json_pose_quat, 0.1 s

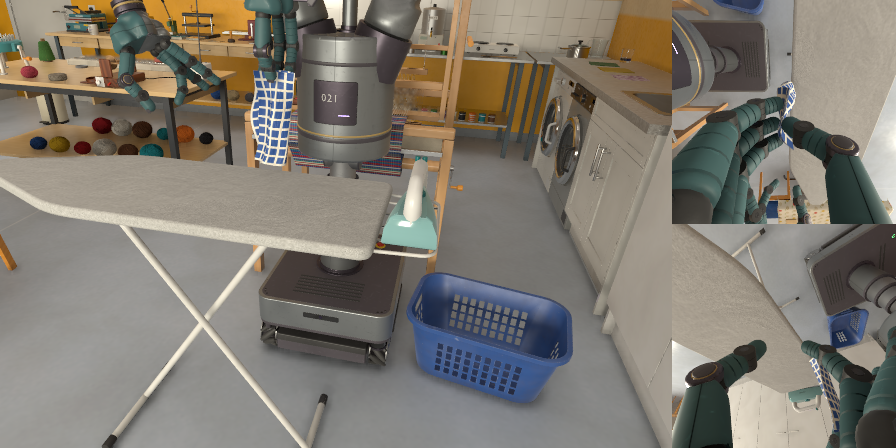R 471 -435 1045, 13 35 -93, -87 49 6, 60, tips 0 -46 232, 37 164 207, 0 43 235, -37 164 207. L 463 -104 1140, 0 0 -100, 100 0 0, 0, tips 0 11 229, 37 -13 234, 0 -18 233, -37 -13 235. Camera 1642 345 1340, -87 -19 -46, -23 97 3
{"right": {"position": [0.471, -0.435, 1.045], "rotation": [0.148, -0.490, 0.850, 0.121], "gripper": 0.060, "thumb": [0.000, -0.046, 0.232], "index": [0.037, 0.164, 0.207], "middle": [0.000, 0.043, 0.235], "ring": [-0.037, 0.164, 0.207]}, "left": {"position": [0.463, -0.104, 1.140], "rotation": [0.001, -0.707, -0.707, 0.002], "gripper": 0.000, "thumb": [0.000, 0.011, 0.229], "index": [0.037, -0.013, 0.234], "middle": [0.000, -0.018, 0.233], "ring": [-0.037, -0.013, 0.235]}}

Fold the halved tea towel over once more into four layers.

{"right": {"index": [0.037, 0.164, 0.206]}, "left": {"thumb": [0.000, -0.001, 0.223], "middle": [0.000, -0.003, 0.227]}}
